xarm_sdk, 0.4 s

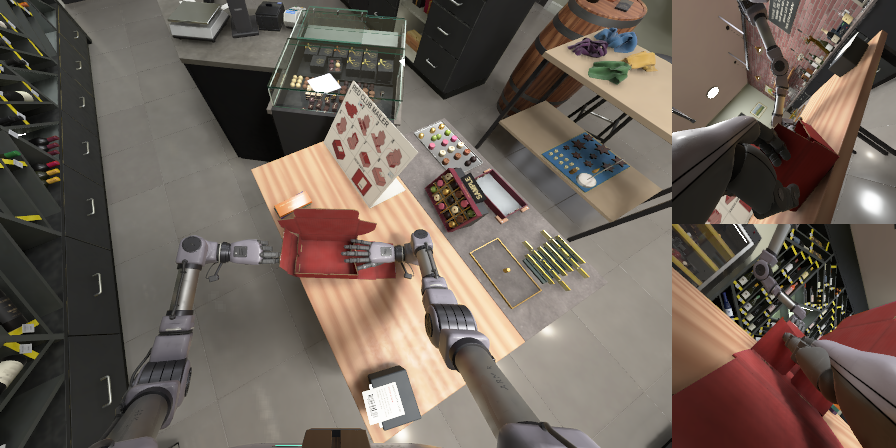R 450 -95 868, 10 64 -76, -7 77 64, 29, tips 55 104 74, 30 142 98, 5 153 102, -20 145 97, -44 122 85. L 431 220 974, 25 -52 -82, 17 86 -49, 34, tips 16 -26 123, 23 -75 125, 5 -75 124, -11 -40 64, -27 -38 58. Base. Head 0 66. Camera 220 0 1729, 41 0 -91, 0 -100 0
right.set_servo_cartesian([450.0, -95.1, 867.6, 140.1, 6.8, 179.5])
right.set_gripper_position(255)
right.move_thumb(55.3, 104.1, 74.3)
right.move_index(30.2, 142.3, 97.6)
right.move_middle(5.0, 153.4, 102.0)
right.move_ring(-20.1, 144.9, 97.4)
right.move_little(-44.3, 122.3, 85.0)
left.set_servo_cartesian([431.0, 220.1, 974.1, -149.1, 17.6, 179.1])
left.set_gripper_position(300)
left.move_thumb(15.6, -26.4, 122.8)
left.move_index(23.0, -75.2, 125.1)
left.move_middle(5.0, -75.3, 124.0)
left.move_ring(-11.4, -40.1, 64.0)
left.move_little(-27.1, -37.6, 58.0)
base.move(0.0, 0.0, 0.0)
head.move(0.0, 66.0)

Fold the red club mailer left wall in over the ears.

right.set_servo_cartesian([442.7, -96.3, 855.4, 141.8, 4.4, 179.0])
right.set_gripper_position(234)
right.move_thumb(53.8, 104.6, 74.4)
right.move_index(29.1, 138.7, 102.1)
right.move_ring(-20.2, 144.6, 96.9)
right.move_little(-40.6, 106.9, 98.7)
left.set_servo_cartesian([428.8, 178.0, 973.3, -140.9, 17.5, 179.1])
left.set_gripper_position(519)
left.move_thumb(15.3, -11.4, 124.5)
left.move_index(23.4, -82.7, 125.4)
left.move_middle(5.0, -87.8, 125.9)
left.move_ring(-11.3, -40.1, 65.7)
left.move_little(-27.0, -37.5, 59.7)
base.move(-0.1, -0.2, 0.0)
head.move(0.0, 66.1)
